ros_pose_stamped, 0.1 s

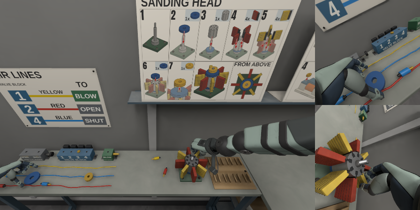R 545 -193 92, 23 -20 -95, 66 75 0, 7, tips 13 29 104, 19 49 105, 6 48 106, -8 36 47. L 473 588 31, 1 -41 -91, -100 1 -1, 50, tips 12 3 105, 13 -82 106, 5 -36 62, -8 -33 55. Base. Head 0 35. Camera 142 2 653, 82 0 -57, 0 -100 0
right_pose: {position: {x: 0.5451, y: -0.1926, z: 0.0919}, orientation: {x: 0.348, y: 0.925, z: -0.052, w: 0.143}}
right_gripper: {position: 0.0070}
right_thumb: {thumb_x: 0.0126, thumb_y: 0.0291, thumb_z: 0.1044}
right_index: {index_x: 0.0193, index_y: 0.0492, index_z: 0.1050}
right_middle: {middle_x: 0.0056, middle_y: 0.0483, middle_z: 0.1056}
right_ring: {ring_x: -0.0082, ring_y: 0.0364, ring_z: 0.0466}
left_pose: {position: {x: 0.4730, y: 0.5879, z: 0.0309}, orientation: {x: 0.689, y: -0.694, z: 0.152, w: 0.144}}
left_gripper: {position: 0.0498}
left_thumb: {thumb_x: 0.0125, thumb_y: 0.0032, thumb_z: 0.1046}
left_index: {index_x: 0.0131, index_y: -0.0821, index_z: 0.1055}
left_middle: {middle_x: 0.0051, middle_y: -0.0363, middle_z: 0.0620}
left_ring: {ring_x: -0.0082, ring_y: -0.0335, ring_z: 0.0555}
base: {forward: 0.0000, left: 0.0000, turn_left: 0.000}
head: {pan: -0.002, tilt: 0.609}

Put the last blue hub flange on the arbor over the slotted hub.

right_pose: {position: {x: 0.5452, y: -0.1928, z: 0.0957}, orientation: {x: 0.348, y: 0.925, z: -0.052, w: 0.142}}
right_gripper: {position: 0.0000}
right_thumb: {thumb_x: 0.0126, thumb_y: 0.0306, thumb_z: 0.1039}
right_index: {index_x: 0.0189, index_y: 0.0483, index_z: 0.1045}
right_middle: {middle_x: 0.0060, middle_y: 0.0473, middle_z: 0.1051}
right_ring: {ring_x: -0.0082, ring_y: 0.0364, ring_z: 0.0467}
left_pose: {position: {x: 0.4720, y: 0.5863, z: 0.0189}, orientation: {x: 0.689, y: -0.694, z: 0.151, w: 0.145}}
left_thumb: {thumb_x: 0.0123, thumb_y: 0.0032, thumb_z: 0.1046}
left_index: {index_x: 0.0131, index_y: -0.0820, index_z: 0.1055}
left_middle: {middle_x: 0.0051, middle_y: -0.0364, middle_z: 0.0615}
left_ring: {ring_x: -0.0082, ring_y: -0.0335, ring_z: 0.0556}
base: {forward: -0.0002, left: 0.0000, turn_left: 0.000}
